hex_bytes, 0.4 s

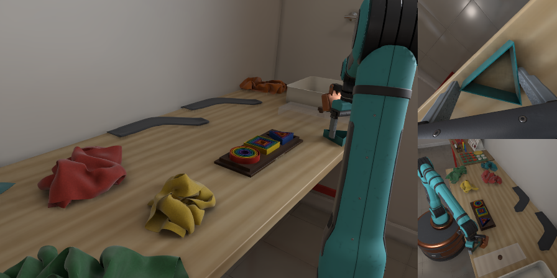R 490 435 1107, 0 100 0, -93 0 -36, 89. Camera 462, 1 39 92, 100 -3 0

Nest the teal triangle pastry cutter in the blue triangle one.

7FF7FF8058028028003CF
